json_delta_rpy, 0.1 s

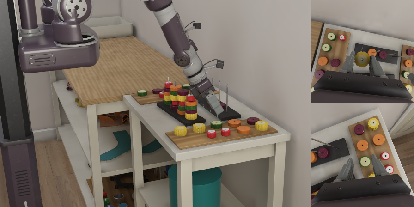R 527 -182 82, 50 -7 -87, -14 -99 -1, 54. L 572 90 160, 51 1 -86, 2 -100 0, 43. Base. Camera -131 -1592 638, 28 90 -33, 95 -31 -4

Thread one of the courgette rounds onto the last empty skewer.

{"right": {"position": {"x": -0.8, "y": -0.1, "z": -3.9}}, "left": {"grip": 0.44}}
